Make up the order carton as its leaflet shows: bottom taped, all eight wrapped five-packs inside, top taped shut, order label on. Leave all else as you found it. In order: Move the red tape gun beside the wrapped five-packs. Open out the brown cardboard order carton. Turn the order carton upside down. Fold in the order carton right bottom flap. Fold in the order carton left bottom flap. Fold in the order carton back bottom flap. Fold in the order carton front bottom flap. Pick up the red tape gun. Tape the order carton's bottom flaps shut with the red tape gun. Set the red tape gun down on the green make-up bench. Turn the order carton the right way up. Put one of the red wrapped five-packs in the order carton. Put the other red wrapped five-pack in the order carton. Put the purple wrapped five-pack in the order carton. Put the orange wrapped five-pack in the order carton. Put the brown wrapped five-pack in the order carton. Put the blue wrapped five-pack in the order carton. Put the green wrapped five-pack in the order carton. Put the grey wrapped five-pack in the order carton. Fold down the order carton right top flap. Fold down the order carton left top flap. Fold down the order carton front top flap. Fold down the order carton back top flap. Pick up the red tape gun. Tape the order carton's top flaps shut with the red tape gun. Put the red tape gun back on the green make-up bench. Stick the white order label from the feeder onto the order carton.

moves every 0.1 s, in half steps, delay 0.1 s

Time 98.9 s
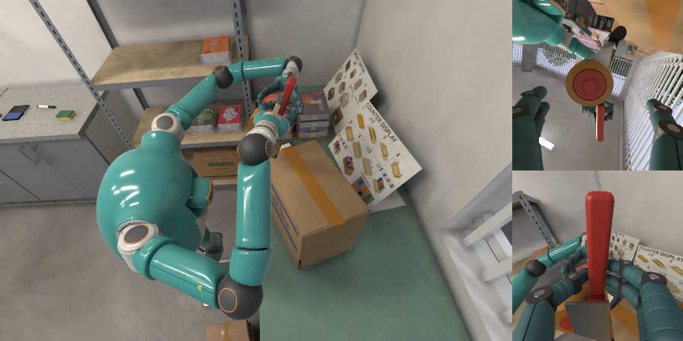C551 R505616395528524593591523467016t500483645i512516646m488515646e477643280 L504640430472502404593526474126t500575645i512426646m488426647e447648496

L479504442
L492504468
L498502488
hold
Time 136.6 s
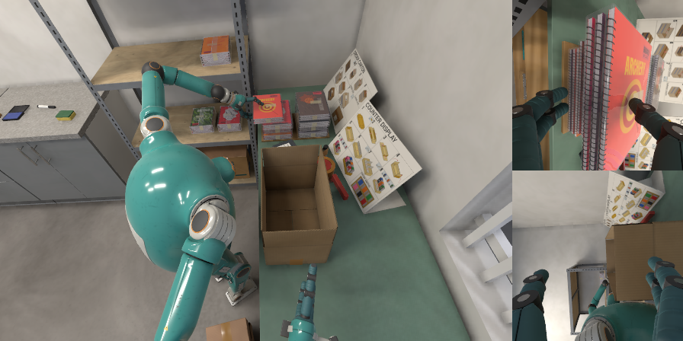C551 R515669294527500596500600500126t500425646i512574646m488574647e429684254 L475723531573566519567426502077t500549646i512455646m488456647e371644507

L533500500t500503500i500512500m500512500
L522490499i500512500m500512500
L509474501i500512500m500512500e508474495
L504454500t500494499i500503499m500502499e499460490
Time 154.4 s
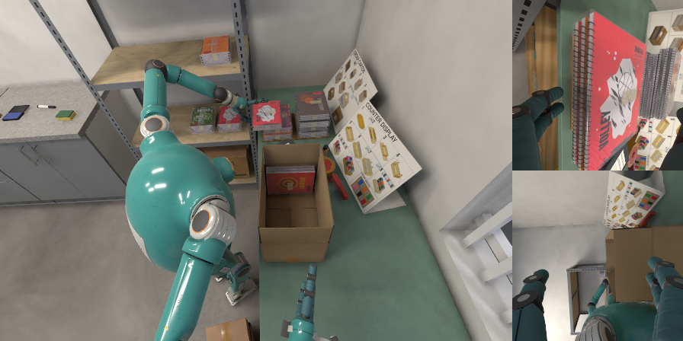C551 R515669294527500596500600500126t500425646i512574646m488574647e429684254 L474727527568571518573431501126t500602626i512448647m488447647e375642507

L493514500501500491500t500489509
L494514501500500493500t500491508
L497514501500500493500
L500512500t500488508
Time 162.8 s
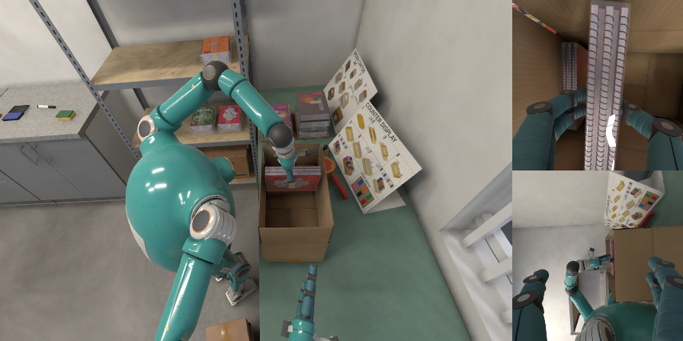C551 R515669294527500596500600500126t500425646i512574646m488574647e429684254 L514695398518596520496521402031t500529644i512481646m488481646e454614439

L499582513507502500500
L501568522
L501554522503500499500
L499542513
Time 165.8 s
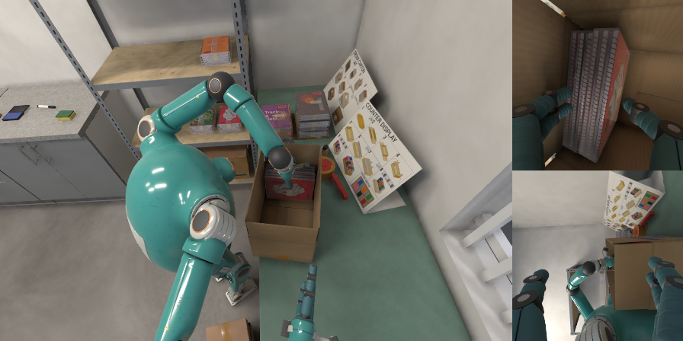C551 R515669294527500596500600500126t500425646i512574646m488574647e429684254 L513707407518590540496541409075t500546646i512455647m488455647e458619431

L501388465497478493500t500528498i500477499m500477499
L505384470496472491500t500527492i500473492m500473492
L508392498495464490500t500526486i500472486m500470486e476464482
L509406534493458489500t500524483i500470483m500469483e477468502
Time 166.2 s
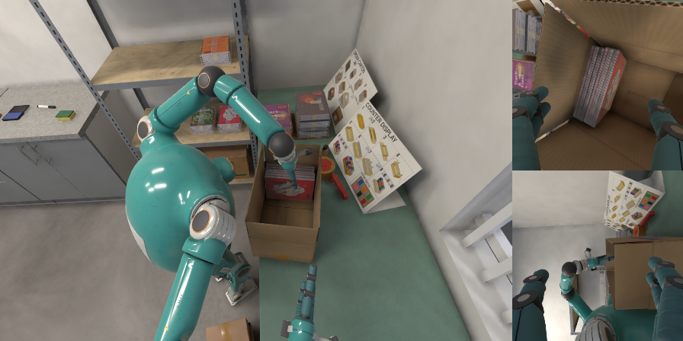C551 R515669294527500596500600500126t500425646i512574646m488574647e429684254 L514683400517590541514539409126t500580643i512424644m488424644e453611426

L510426570494454487500t500519486
L508450597495452485500t500512490i500488492m500489492
L504468614495452485500t500504495
L499480618494452487500t500501498
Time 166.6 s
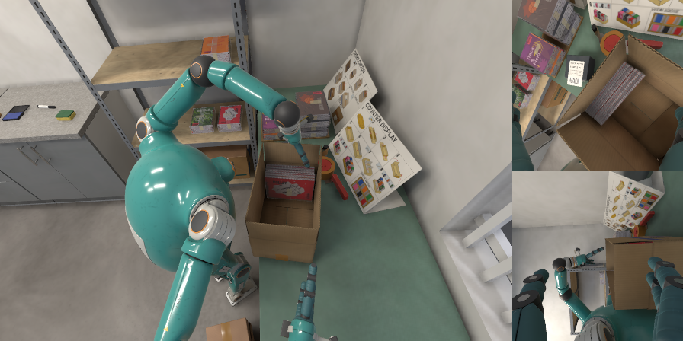C551 R515670294527500596500600500126t500425646i512574646m488574647e428684254 L515669417511590542548532418126t500602627i512399629m488398630e448605431

L494498619494458487500
L488516617496464488500e475490570
L481532618496466491500e472496567
L477540616496468491500e475502567
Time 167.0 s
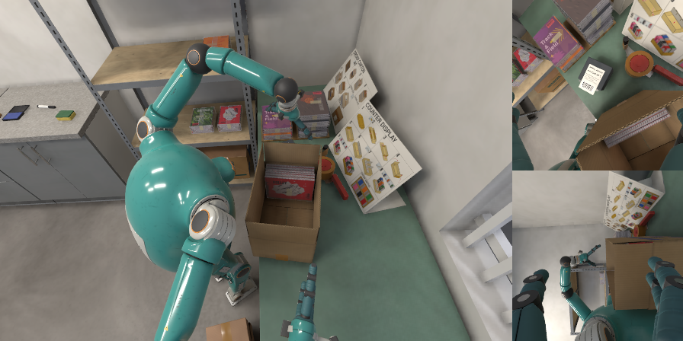C551 R515670294527500596500600500126t500425646i512574646m488574647e429684254 L513670443507591540573523436126t500602625i512398629m488399629e443603447

L478540614496468491500
L478544614496468491500
L478544614496470491500
L478544614496470491500
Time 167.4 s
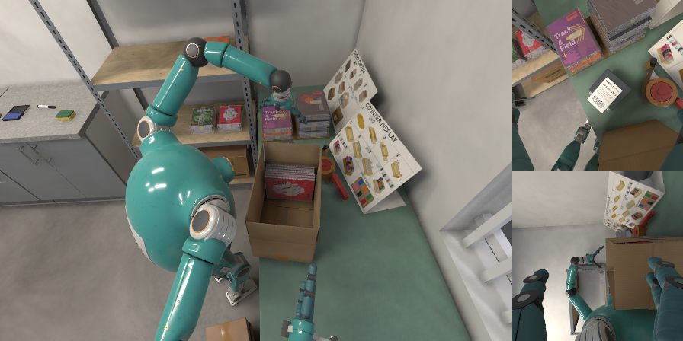C551 R515669294527500596500600500126t500425646i512574646m488574647e429684254 L508680468504592539588515455126t500602625i512398629m488399629e437604462

L479546612496468491500
L479546612496468491500e482524548
L484550613496470491500
L489556609498474492500
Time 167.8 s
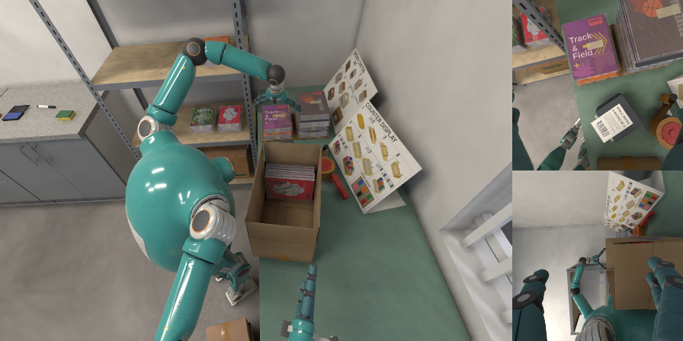C551 R515670294527500596500600500126t500425646i512574646m488574647e429684254 L503690492501593537597508477126t500602625i512398629m488399629e432610474

L494562605497480493500e495558553
L497568602499482494500e499566551
L497570602499484494500
L499572596499484494500
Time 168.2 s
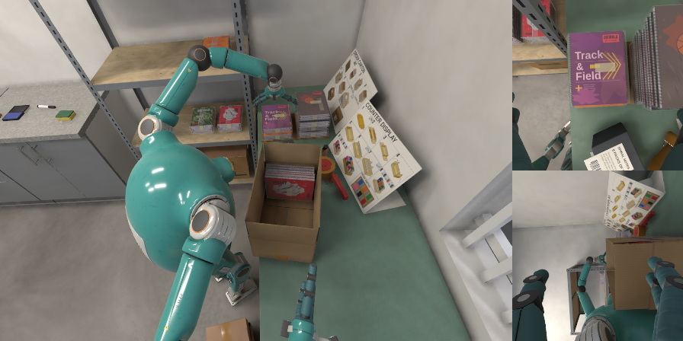C551 R515670294527500596500600500126t500425646i512574646m488574647e429684254 L501704515499594535600503493126t500602625i512398629m488399629e431621485

L501552578499488494500
L500538552499492497500
L501520529501496498500
L501508510501498498500
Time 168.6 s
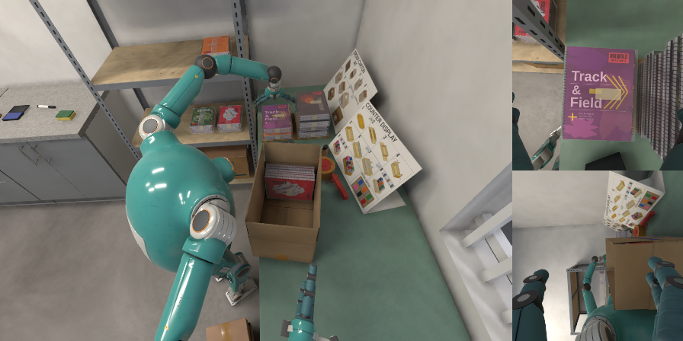C551 R515669294527500596500600500126t500425646i512574646m488574647e429684254 L501715530499594534600501501126t500602625i512398629m488399629e434633491

hold
hold
hold
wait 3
L502498501
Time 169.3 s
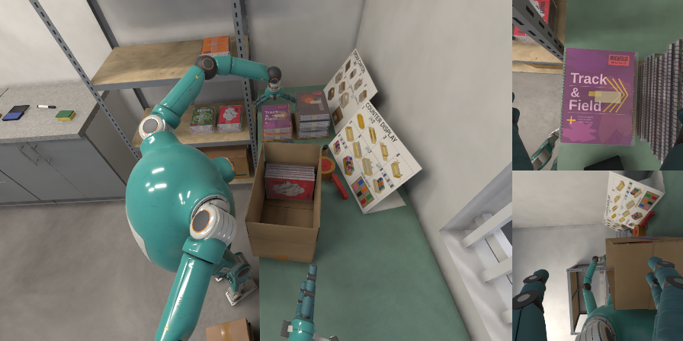C551 R515669294527500596500600500126t500425646i512574646m488574647e429684254 L501715531500594534600500501126t500602625i512398629m488399629e434634491

hold
hold
L500540507
L501580513
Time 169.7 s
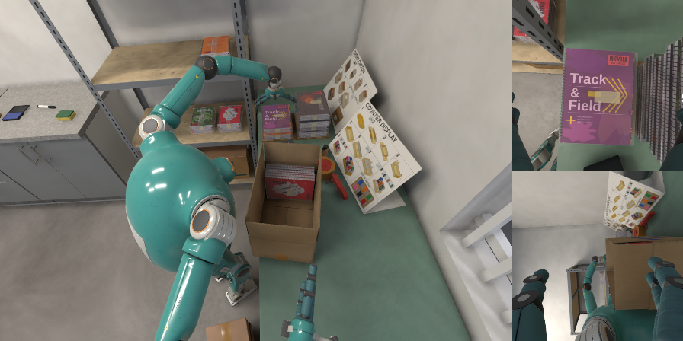C551 R515669294527500596500600500126t500425646i512574646m488574647e429684254 L501716531500594534600500501126t500602625i512398629m488399629e434634491

L499598516
L502586515
L500574507
L499556502
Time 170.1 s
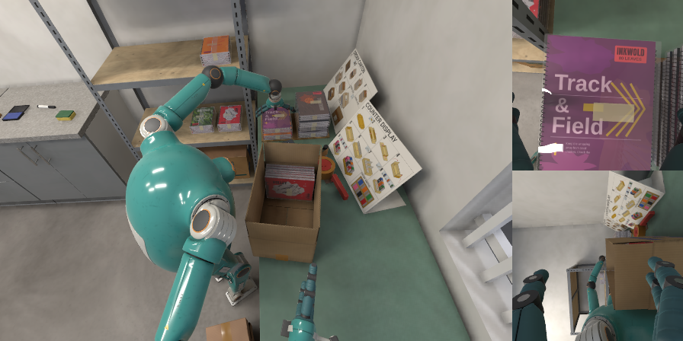C551 R515669294527500596500600500126t500425646i512574646m488574647e429684254 L501737534499594534600500501126t500602625i512398629m488399629e438648492

L496530500
L488510500
L471502501
L454500502e459478524
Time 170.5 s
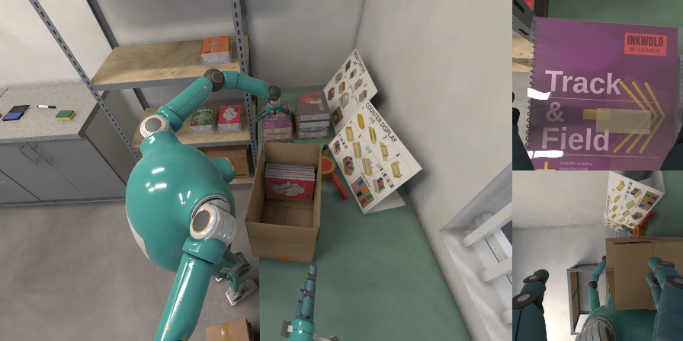C551 R515669294527500596500600500126t500425646i512574646m488574647e429684254 L499741534500594534600500501126t500602625i512398629m488399629e438650492

L444500503
L447500502
L467500500
hold
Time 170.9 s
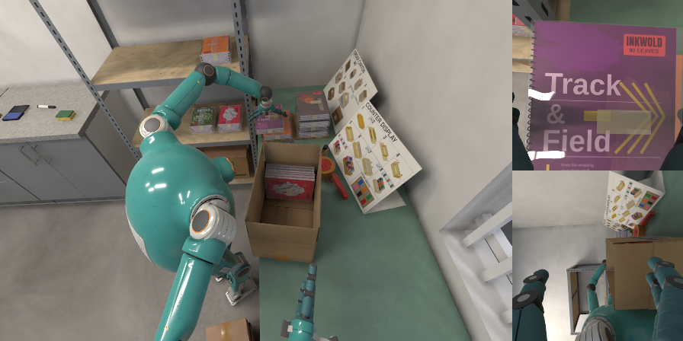C551 R515669294527500596500600500126t500425646i512574646m488574647e429684254 L489741534500594534600500501126t500602625i512398629m488399629e430645497

hold
hold
L493480500499498490500i500505503m500505503e468488513
L487462501497498479500i500513508m500513508e436478526
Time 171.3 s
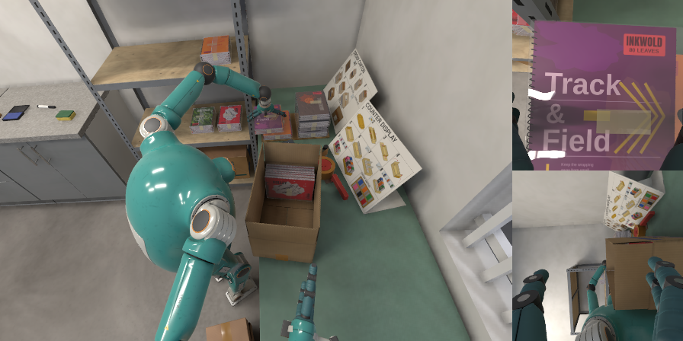C551 R515670294527500596500600500126t500425646i512574646m488574647e429684254 L488741534500594534600499501126t500602625i512398629m488399629e429644498

L486458500496498472500i500513508m500513508e425472526
L484470495495500471500i500513508m500512508e429478524
L484478492496502469500i500511507m500511507e426478520
L480486490495502466500i500512508m500512508e426484517
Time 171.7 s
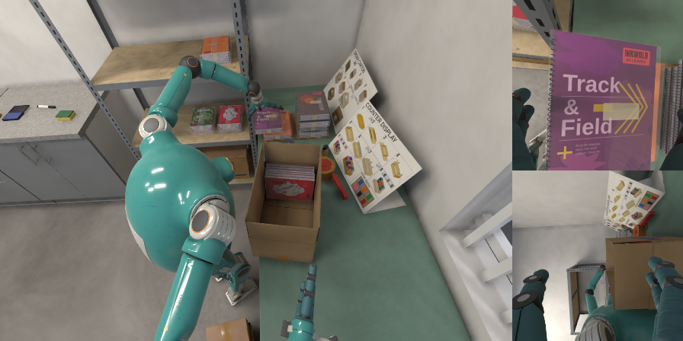C551 R515670294527500596500600500126t500425646i512574646m488574647e429684254 L485733533522592531597476503126t500602625i512414639m488414639e410638504

L479488489495502466500i500510507m500512507
L478494491494502468500i500510505m500511505
L478502493495502471500i500512503m500512503
L478504498495504473500i500512502m500510501
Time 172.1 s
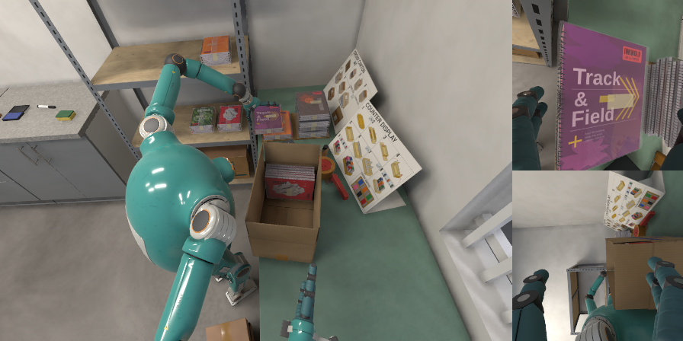C551 R515669294527500596500600500126t500425646i512574646m488574647e429684254 L481731531542586528590456503126t500602625i512425645m488426646e398637506

L478508498494504475500i500512500m500513500
L479510499493504477500i500512500m500512500
L480516502492506479500i500512500m500512500
L485518502494506480500t500497502i500501500m500501500
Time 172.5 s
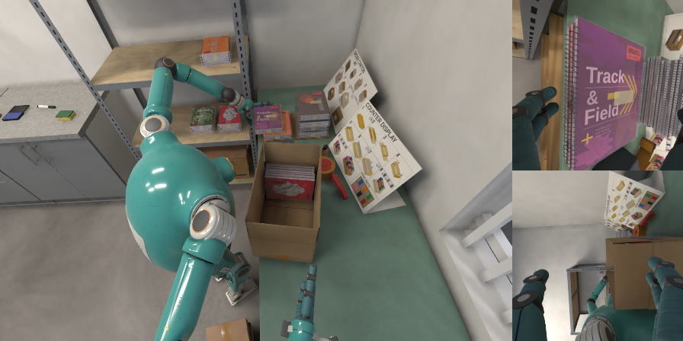C551 R515669294527500596500600500126t500425646i512574646m488574647e429684254 L477733530559577522579439502126t500602625i512442646m488443647e383643508

L487520501496504483500t500489508i500507501m500507501
L488518500497502486500t500493507i500505500m500504500
L490516501499500487500t500490509i500505500
L493514500499500490500t500492507i500502500
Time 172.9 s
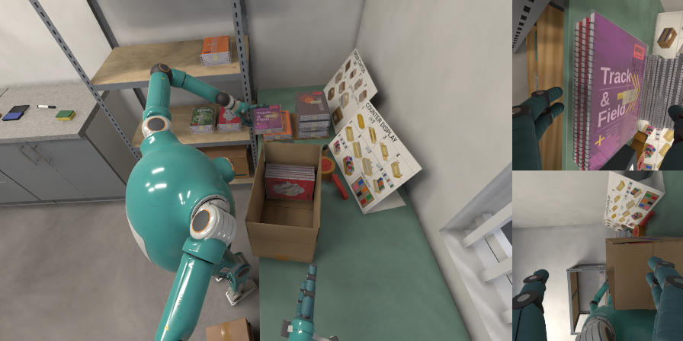C551 R515669294527500596500600500126t500425646i512574646m488574647e429684254 L474736530567571519572431502126t500595632i512447647m488447647e378648509

L494514501501500491500t500485511
L497514501503500492500t500480510
L497514501500500496500t500475508
L497510501500500496500t500480504
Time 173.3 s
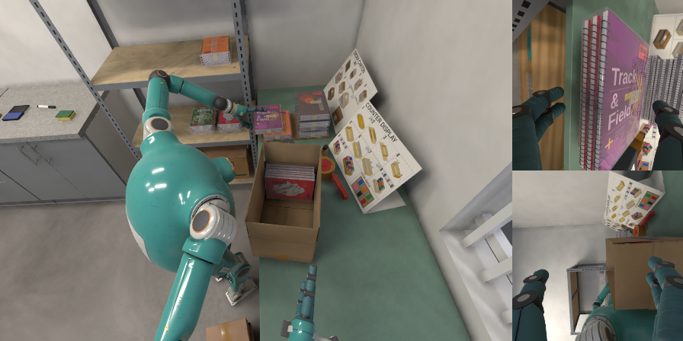C551 R515669294527500596500600500126t500425646i512574646m488574647e429684254 L473740530571567519568427502113t500578643i512448647m488448647e373656509

L500508500t500484501
Lt500488500
Lt500494501i500504500m500504500e496508500
Lt500487501i500513500m500513500
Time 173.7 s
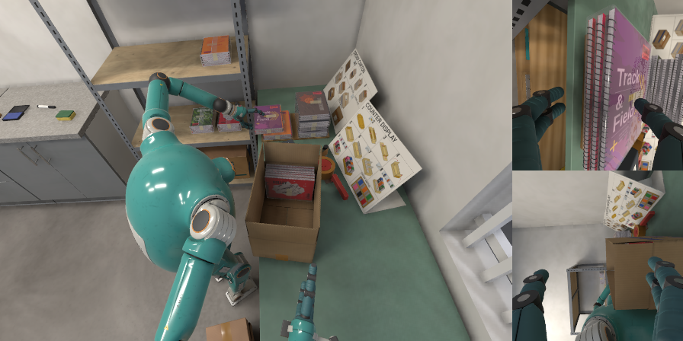C551 R515669294527500596500600500126t500425646i512574646m488574647e429684254 L473741530573566520567426501092t500557646i512448647m488448647e372658509

L500502500t500497500i500500499m500499500
Lt500492499i500503500m500503500
Lt500502499i500493500m500493500
Lt500502499
L510500499t500496500i500509500m500508500
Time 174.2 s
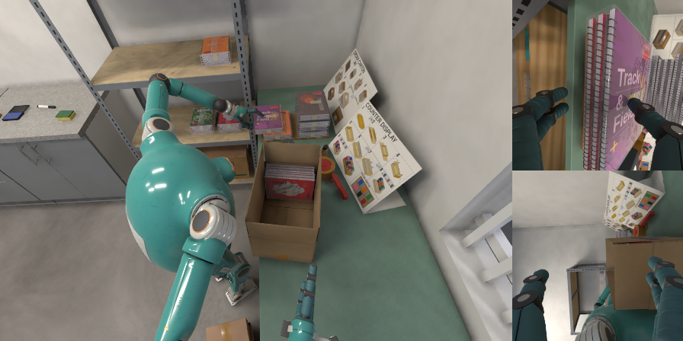C551 R515669294527500596500600500126t500425646i512574646m488574647e429684254 L473741530572566520567426501082t500550646i512451647m488452647e371660509

L528502501t500487500m500511500
L539502501t500487500m500511500e527514505
L537500502t500502500i500512500m500512500
L526496500i500512500m500512500
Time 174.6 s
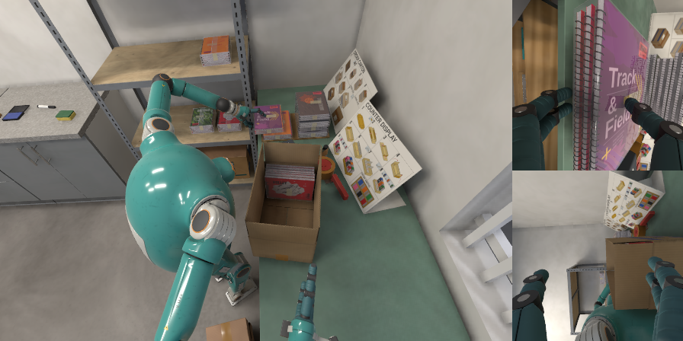C551 R515669294527500596500600500126t500425646i512574646m488574647e429684254 L478741530573566520567426501067t500543646i512460647m488460647e375661510

L514482500i500512500m500512500
L506462501500500500500i500508500m500513500
L503448499t500496499i500502499m500502499
L504446498t500486499i500506498m500505498
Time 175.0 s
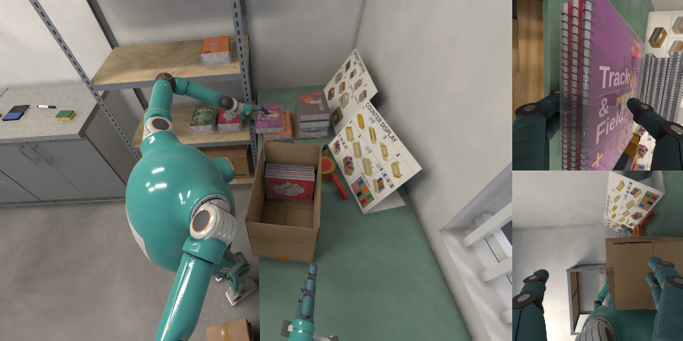C551 R515669294527500596500600500126t500425646i512574646m488574647e429684254 L482737531573566519567426502061t500548646i512470647m488472647e377659510

L508442498t500476497i500513496m500511496
L517436499t500473495i500520494m500518494e513450494
L523436500t500481496i500517495
L527444498t500479494i500523494m500522494
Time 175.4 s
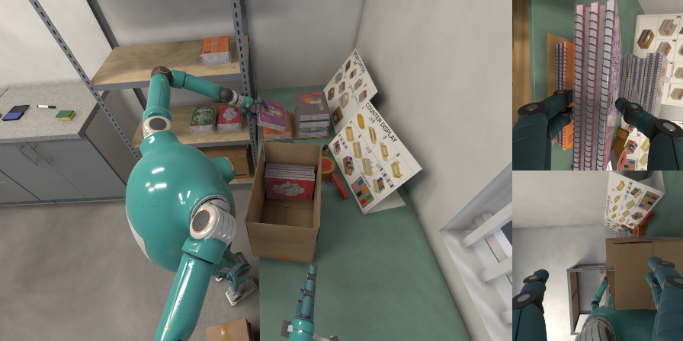C551 R515669294527500596500600500126t500425646i512574646m488574647e429684254 L484725531573566519567426502034t500529644i512477645m488478645e378650509

L525452497
L522462499t500479493m500521494
L513476501t500478492
Li500519493
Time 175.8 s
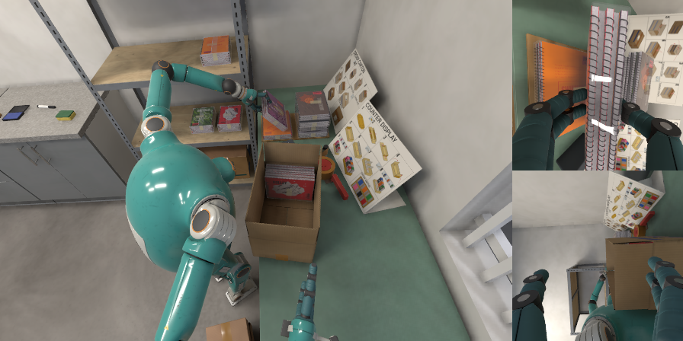C551 R515669294527500596500600500126t500425646i512574646m488574647e429684254 L490715531572567519568426502031t500529645i512481646m488480646e382644508

L498494499
hold
hold
L500496500
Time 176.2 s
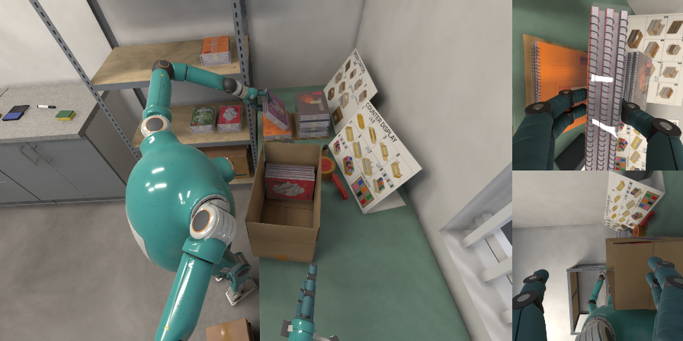C551 R515669294527500596500600500126t500425646i512574646m488574647e429684254 L490714531572567519568426502031t500529645i512481646m488480646e382644508

L506494501499500502500
L516490501499500509500
L533482500500500523500
L552476500501500540500
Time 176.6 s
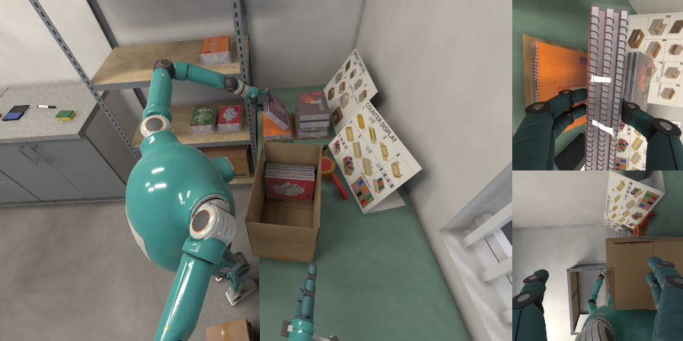C551 R515669294527500596500600500126t500425646i512574646m488574647e429684254 L492713531570569519570429502031t500529645i512481646m488480646e384643508

L562466499501502548500
L561460493500502549500
L543440477499506539500
L518408452500516519500e538456474
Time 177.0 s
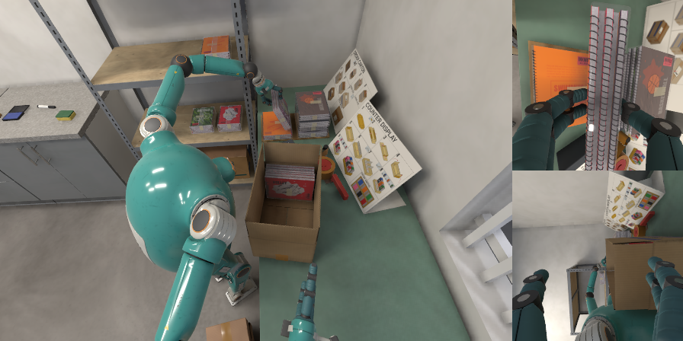C551 R515669294527500596500600500126t500425646i512574646m488574647e429684254 L503708531542589518590457502031t500529645i512481646m488480646e408638505

L499392433502522504500e493444481
L495394417503522499500e485446483
L498406409502520501500e490452482
L502408409502520501500e497454479
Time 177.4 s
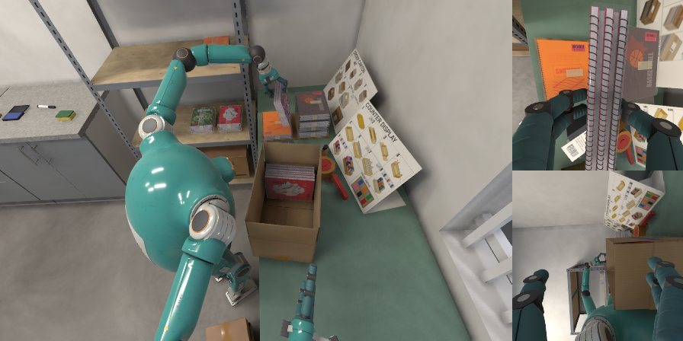C551 R515669294527500596500600500126t500425646i512574646m488574647e428684254 L506686515536592513593465487031t500529645i512481646m488481646e411625498

L502406409502518501500
L502402407502518501500
L500404406501520503500
L502404407501520503500
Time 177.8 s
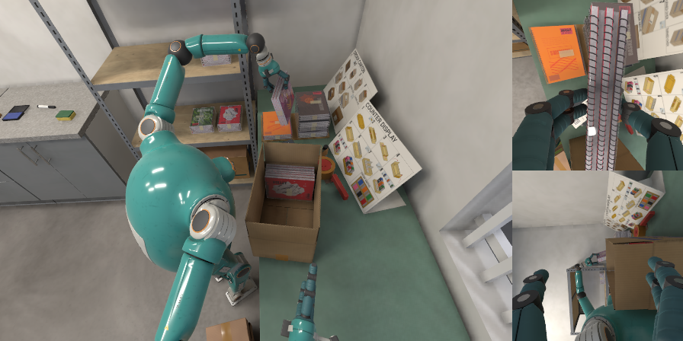C551 R515669294527500596500600500126t500425646i512574646m488574647e429684254 L507668498537593510591467475031t500529645i512481646m488481646e411618494

L502406407502520501500
L501410404502520501500e522456457
L500420398501522503500e525456452
L501436390502524504500
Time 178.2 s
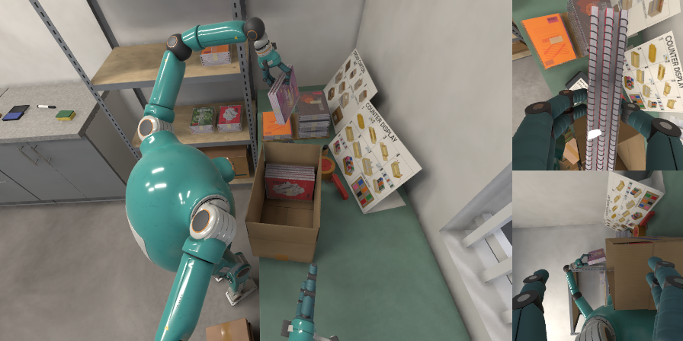C551 R515669294527500596500600500126t500425646i512574646m488574647e429684254 L508648477536593505587469461031t500529645i512481646m488481646e415609486

L503450379503528502500
L503472375502530504500
L504484373501532503500
L502488372501532503500
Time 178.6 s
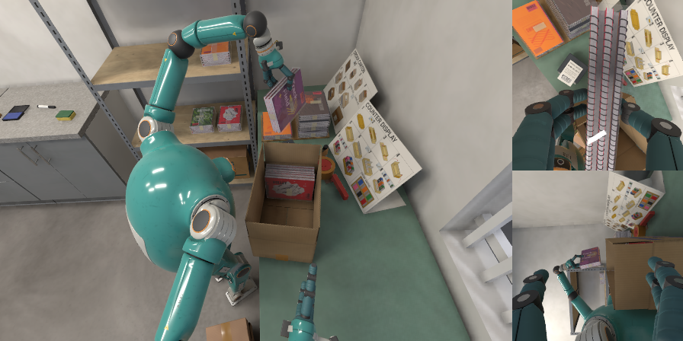C551 R515670294527500596500600500126t500425646i512574646m488574647e429684254 L509638448533594499576473441031t500529645i512481646m488481646e424602474

L502494372502530504500e542484441
L502500372502526504500e539486437
L501506371501524503500e540490436
L501512373499522502500e539496437
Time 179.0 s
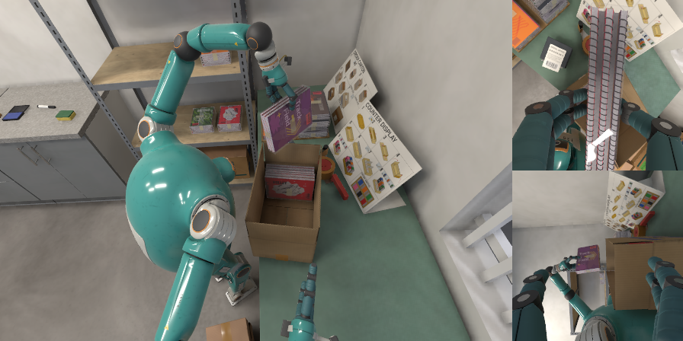C551 R515669294527500596500600500126t500425646i512574646m488574647e429684254 L510637423530595495564476427031t500529645i512481646m488481646e431600464

L501508392500520500500e534498441
L500504425500514500500e524498454
L499504460500508500500e514500474
L500498486e506500490
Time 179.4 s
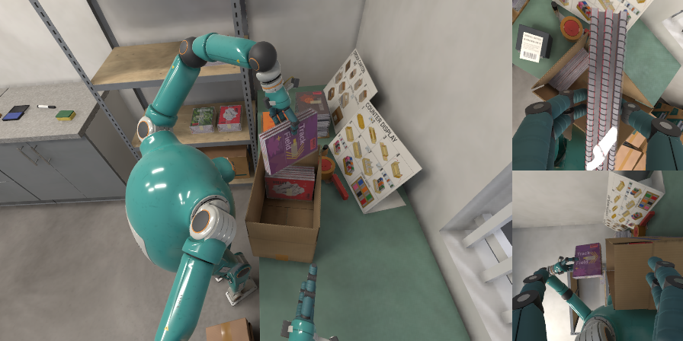C551 R515670294527500596500600500126t500425646i512574646m488574647e429684254 L510641399527596492553478418031t500529645i512481646m488481646e438600450

L498496499e504500498
Le500498500
L499496502497500501500
L498494499
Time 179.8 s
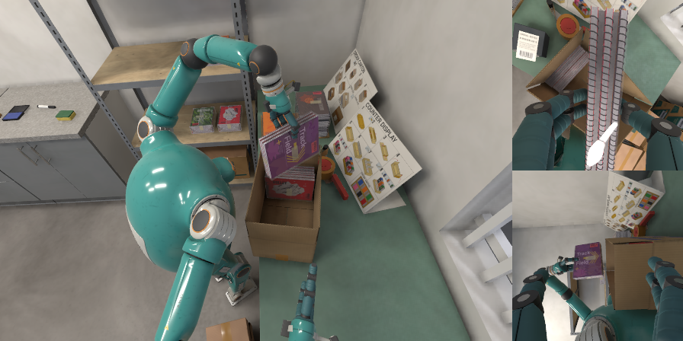C551 R515670294527500596500600500126t500425646i512574646m488574647e429684254 L510641398527596491552478418031t500529645i512481646m488481646e439600450

hold
L499496502500500500500
L499498502
L496510507498508499500
